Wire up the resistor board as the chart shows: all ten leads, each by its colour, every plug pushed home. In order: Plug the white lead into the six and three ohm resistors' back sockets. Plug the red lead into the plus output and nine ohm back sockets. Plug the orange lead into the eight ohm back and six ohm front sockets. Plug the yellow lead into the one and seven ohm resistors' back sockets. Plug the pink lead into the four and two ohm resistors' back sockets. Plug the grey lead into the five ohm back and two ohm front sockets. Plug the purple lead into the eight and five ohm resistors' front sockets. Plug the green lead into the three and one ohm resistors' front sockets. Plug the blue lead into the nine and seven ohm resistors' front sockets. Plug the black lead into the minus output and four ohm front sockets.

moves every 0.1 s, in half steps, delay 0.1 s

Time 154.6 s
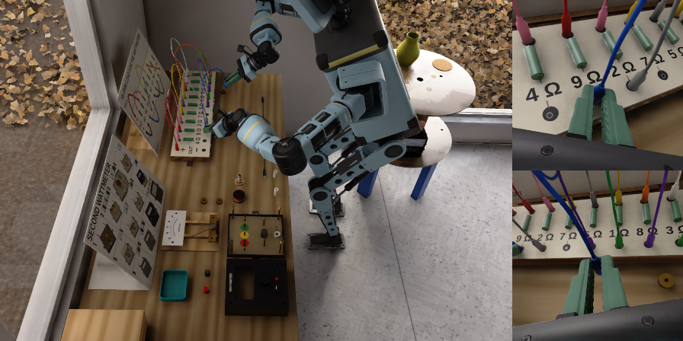C547 R480821669424563484480500598010e519771754 L462840623432561541552500585010e536785535

L499526499
L499518499
L499508499
L500500500
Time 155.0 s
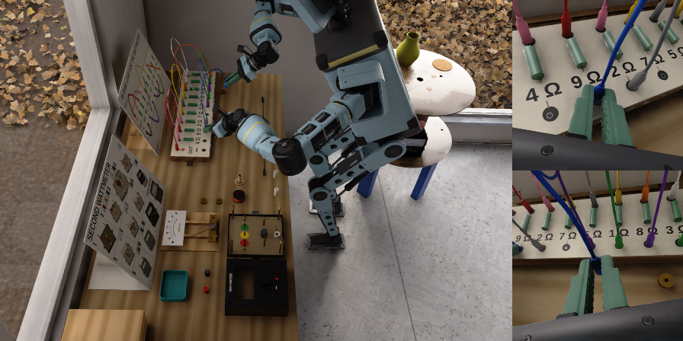C547 R480821670424563484480500598010e519771754 L462840623433562541552500585010e536785535

L500498500
hold
hold
hold
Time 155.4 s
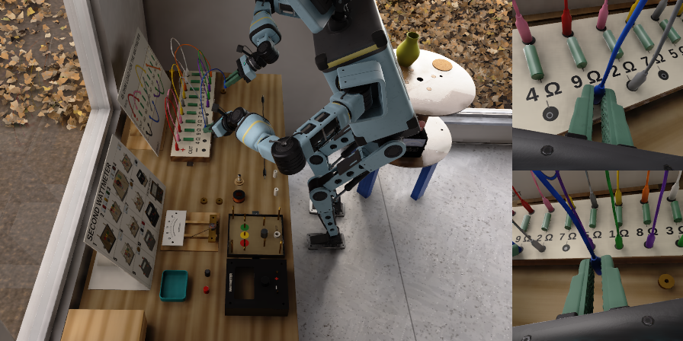C547 R479821669424563484480500598010e519771754 L462840623434563540552500586010e536785535

hold
L500498500500500500514
hold
hold
hold
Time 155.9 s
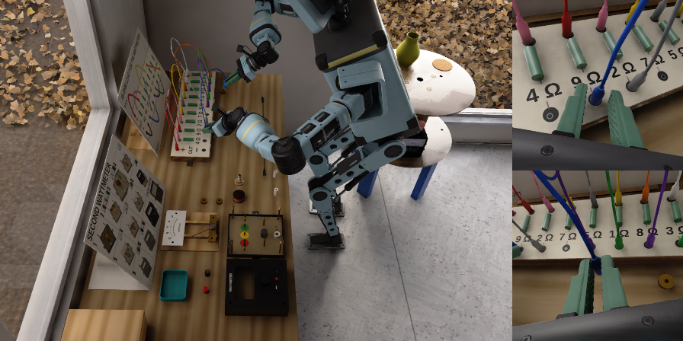C547 R479821669424563484480500598010e519771754 L462840623434563540552500586024e536784535

R500498500 L504496496
R499490499 L520480486e510482485
R496484493499502501500 L535458472500496500500e525470468
R492484477499506501500 L540434458500490500500e536466460
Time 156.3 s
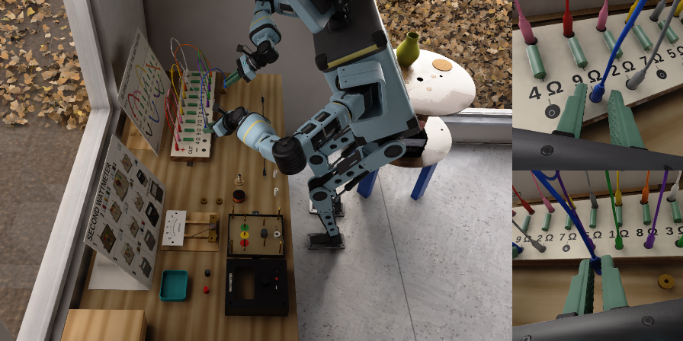C547 R479820669424563484480500598010e519771754 L464838621434563540552500586024e537783534

R482494461501510501500 L538418447500482500500e542460457
R469514441501516501500 L520412440500474500500e535458467
R458532427500520500500 L500412439500468500500e522460479
R449550427499520501500 L488424447500466500500
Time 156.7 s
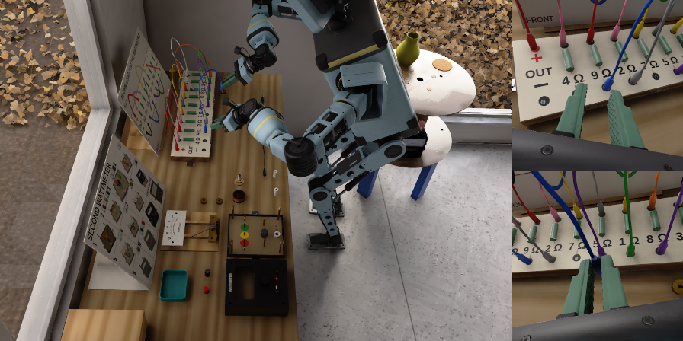C547 R475819662423562490487500599010e515771743 L471821611429563531540500591024e545775525

R445558437499518501500 L484438457500470500500
R451556461 L486462474500480500500
R462544481499504501500 L492482489
R479524495 L496494499500498500500
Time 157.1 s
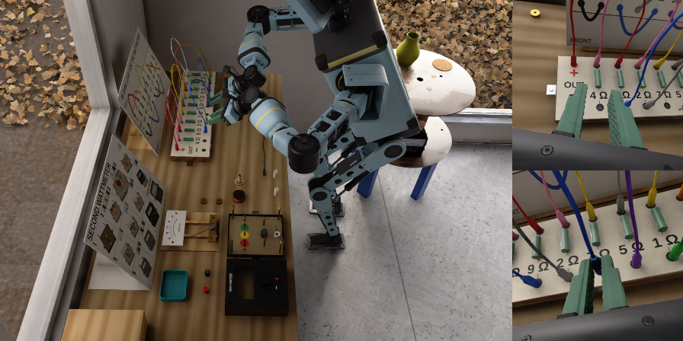C547 R464830648422562500499500600010e512780724 L468808601424563516521500598024e546770524

R494508500500500500500
hold
hold
R500500500
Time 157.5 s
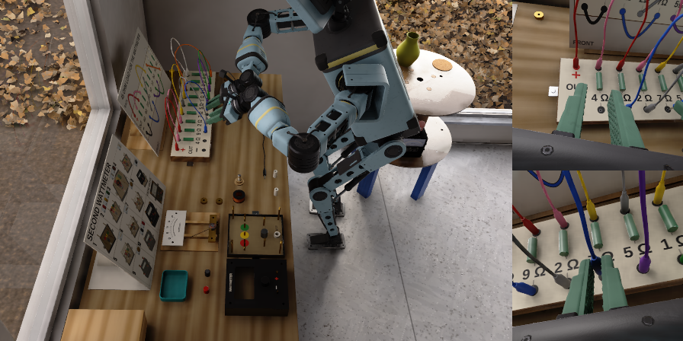C547 R462833648421562500500500600010e512782723 L467807601424563516520500598024e546769524

hold
hold
hold
R500504500
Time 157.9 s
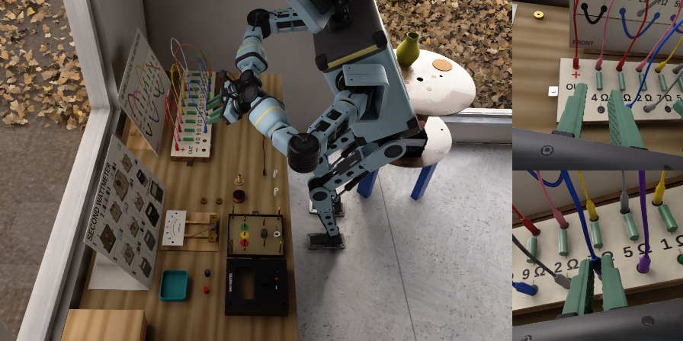C547 R462833648422562500500500600010e512782723 L467808601424563516520500598024e546769524

R499512501
R499518501
R499520499
R500520497
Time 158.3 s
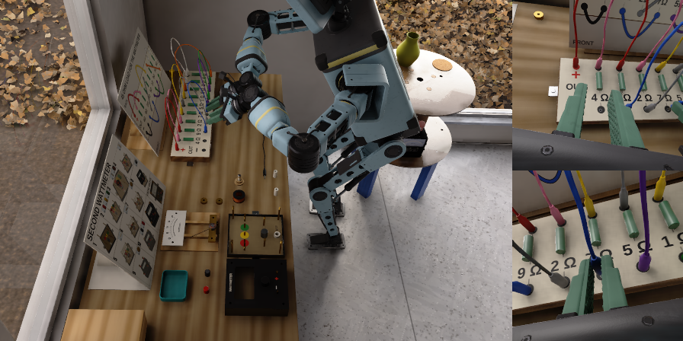C547 R462836648422562500500500600010e513783723 L467808601424563516520500598024e546769524

R500522500
R500528500e501508496
R500530500
R500534500
